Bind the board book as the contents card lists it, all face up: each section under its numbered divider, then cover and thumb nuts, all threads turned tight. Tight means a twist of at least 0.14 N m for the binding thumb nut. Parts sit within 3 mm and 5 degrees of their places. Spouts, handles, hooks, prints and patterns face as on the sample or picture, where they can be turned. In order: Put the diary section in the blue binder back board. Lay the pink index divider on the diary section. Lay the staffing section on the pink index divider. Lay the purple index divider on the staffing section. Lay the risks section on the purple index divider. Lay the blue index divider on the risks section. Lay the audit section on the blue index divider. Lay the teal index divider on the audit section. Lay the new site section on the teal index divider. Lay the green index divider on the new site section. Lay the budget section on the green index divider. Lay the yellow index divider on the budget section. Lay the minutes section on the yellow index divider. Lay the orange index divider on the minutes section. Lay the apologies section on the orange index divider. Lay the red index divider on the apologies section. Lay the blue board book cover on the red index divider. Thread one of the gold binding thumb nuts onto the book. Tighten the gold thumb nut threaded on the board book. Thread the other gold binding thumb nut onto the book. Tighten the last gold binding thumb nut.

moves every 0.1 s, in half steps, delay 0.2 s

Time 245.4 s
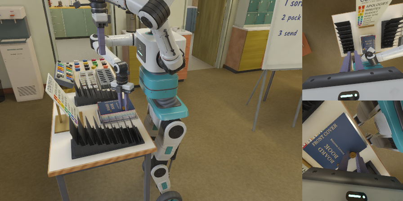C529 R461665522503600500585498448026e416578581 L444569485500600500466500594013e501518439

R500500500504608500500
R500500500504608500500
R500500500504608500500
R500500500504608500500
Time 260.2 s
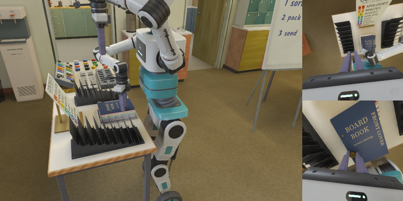C529 R461665522503600500527499596024e418599586 L444569485500600500466500594013e501518439

R500500502500526500500
R500500502500510500500
hold
hold
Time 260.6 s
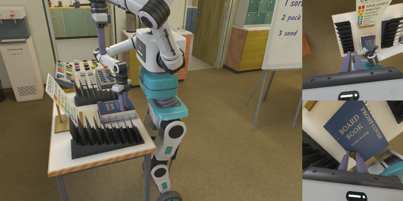C529 R461665522503600499549499587026e419601586 L444569485500600500466500594013e501518439

R500500500502502500513
hold
hold
hold
hold
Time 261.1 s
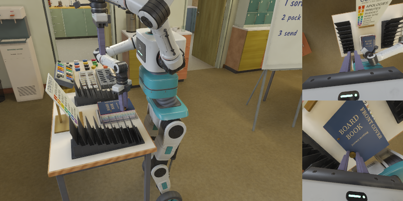C529 R461665522503600500549499587025e419601586 L444569485500600500466500594013e501518439

R500500500
R498492500
R496478502
R477460507498500498500
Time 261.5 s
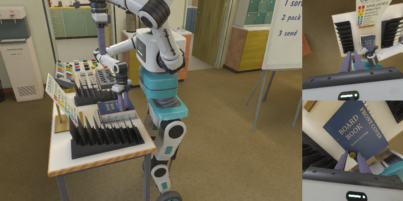C529 R461665522503600500550498587038e419601586 L444569485500600500466500594013e501518439

R449446518
R426444525496498498500
R412452528497498496500
R404464531496500498500
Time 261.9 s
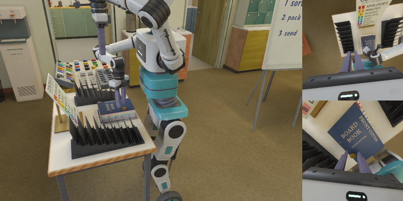C529 R457659523504600499550499587038e417596591 L445569485500600500466500594013e501518439

R400472530496500498500
R398476530
R396478530498498498500
R396478530496498500500
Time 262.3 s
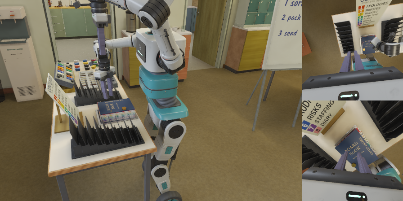C529 R438649530506600496549500587038e415590607 L444569485500600500466500594013e501518439

R396476528496500500500
R396474526498500500500
R396474524498498500500
R396474524496498498500
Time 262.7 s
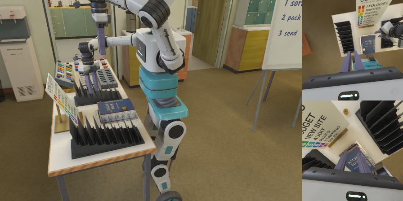C529 R411643537509599493549502587038e416587615 L444569485500600500466500594013e501518439

R396476526496498498500
R396488528496500500500
R397504532496500500500
R405526537
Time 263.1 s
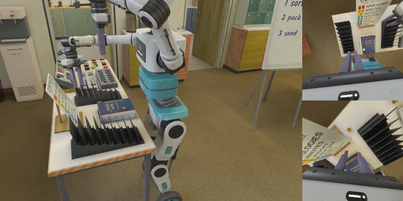C529 R388637543512599491548502588038e415583614 L444569485500600500466500594013e501518439

R417552538498500502500
R436576533496500500500
R457590521496498498500
R482596502497496496500
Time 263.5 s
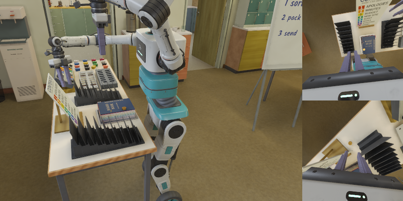C529 R369641550513598489548504588038e415583609 L444569485500600500466500594013e501518439

R509594477499494494500
R527584461499494494500
R533566458499494494500
R528546467499494494500
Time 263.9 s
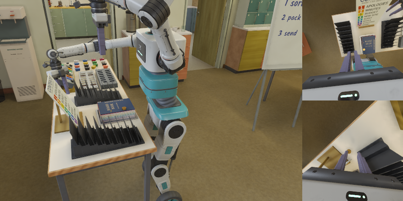C529 R363662552519597486545504589038e415591599 L444569485500600500466500594013e501518439

R517530478500498496500
R507516489500500498500
R504506497
R502502498
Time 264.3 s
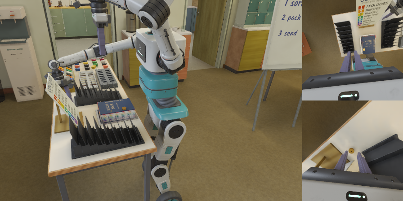C529 R369673545524596486542503591038e417596592 L444569485500600500466500594013e501518439

hold
R500500500
R500504500
R498512498
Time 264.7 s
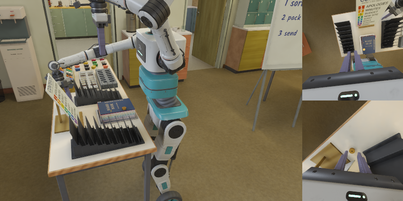C529 R369674544524596486542503590038e417597591 L444569485500600500466500594013e501518439

R498520496500498500500
R498526496
R498526498
R500520498
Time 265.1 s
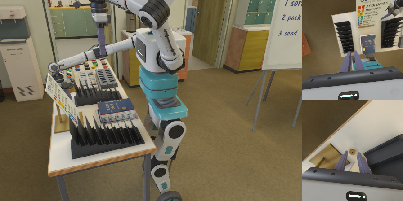C529 R369678543525596486542503591038e417597588 L444569485500600500466500594013e501518439

R500510498
hold
hold
R500500502500500500462
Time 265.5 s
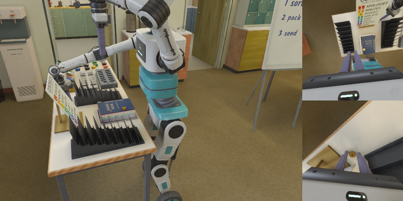C529 R369681543525596486542503591038e419599584 L444569485500600500466500594013e501518439

hold
R500500500
hold
hold
hold
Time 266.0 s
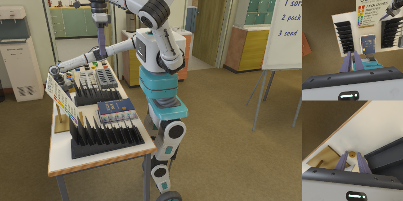C529 R369681543524596486542503591038e419599584 L444569485500600500466500594013e501518439

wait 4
R500498500
R498486504
R493474509
R488464515
R486456518
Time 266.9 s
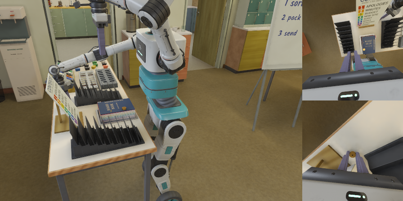C529 R369681543525596486542503591026e418598585 L444569485500600500466500594013e501518439

R485446528500496502500
R486432533497488506500
R491418539497480510500
R497406538497474512500
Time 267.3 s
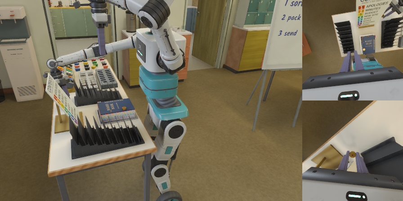C529 R366670548524596486541503591026e416594591 L444569485500600500466500594013e501518439

R507408527497470512500
R515418508497466510500
R525438479500466504500
R536458454502464500500
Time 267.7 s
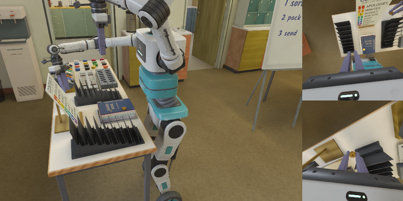C529 R365651555517598487522509597026e415586607 L444569485500600500466500594013e501518439

R554480438504462498500
R570494434504464497500
R584504440504466497500
R595510451504466497500
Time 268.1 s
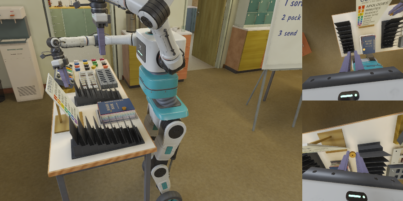C529 R373641547518598493494508600026e414582604 L444569485500600500466500594013e501518439

R602516460504468497500
R603518464505470495500
R603518466503470494500
R601520464502468496500e501502476
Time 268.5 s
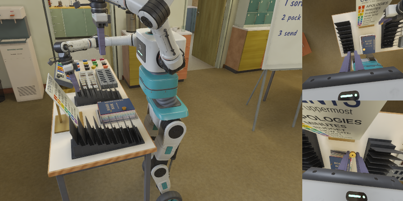C529 R394643535520598502468504595026e414584601 L444569485500600500466500594013e501518439

R599522462504468497500e501492460
R598522459504468497500e504500450
R597524461504468497500
R593524463505470495500
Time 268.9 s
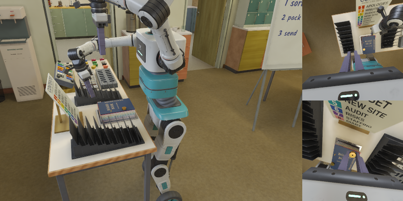C529 R416647527521597510446502584026e414585594 L444569485500600500466500594013e501518439

R580522467502474496500
R565520476502480498500
R542518483502486498500
R523514491500492498500
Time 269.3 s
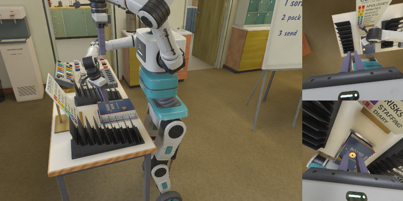C529 R435652520520596518430501571026e417588582 L444569485500600500466500594013e501518439

R510508497
hold
hold
hold
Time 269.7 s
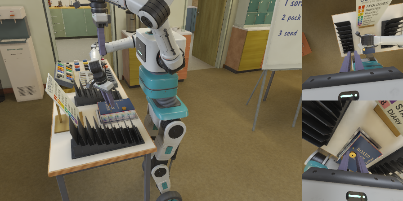C529 R443656517519596521423501564026e418590577 L444569485500600500466500594013e501518439

R496510498
R495518495
R497520496
R497518496
